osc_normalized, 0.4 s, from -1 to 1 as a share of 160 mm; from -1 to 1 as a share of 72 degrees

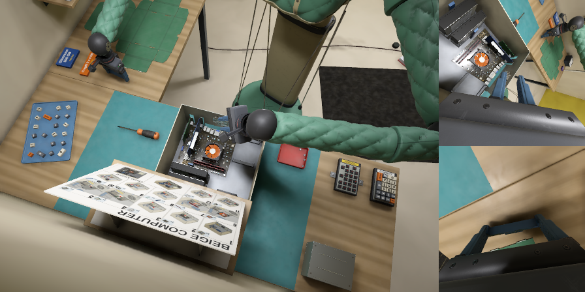R 661 -552 28, 0 0 -100, 16 -99 0, 99. L 670 92 303, -1 -64 -77, -56 -63 53, 23. Base. Camera 993 332 1138, -28 -23 -93, -61 80 -1

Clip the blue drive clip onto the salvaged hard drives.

[0.072, 0.487, 0.267, 0.133, 0.093, -0.218, -0.63, 0.099, -0.091, 0.004, 0.013, 0.090, 0.070, 0.58, 0.000, 0.000, 0.000]
